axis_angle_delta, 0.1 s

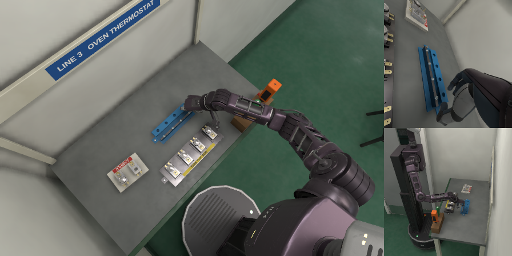R 511 -231 887, 12 -14 -98, 82 58 2, 18, tips 14 16 90, 15 56 91, 6 37 62, -8 34 55, -18 33 50. Base. Camera 301 105 1824, 16 -28 -95, -76 -64 6

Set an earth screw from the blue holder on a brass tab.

position: 0.5 0.1 -0.3; rotation: -0.05 -0.01 1.00 17.5; gripper: 1.5; thumb: 0.0 -0.1 0.0; index: 0.0 -0.2 0.0; middle: 0.0 0.0 -0.1; ring: 0.0 0.0 -0.1; little: 0.0 0.0 -0.1
base: 0.0 0.0 0.0
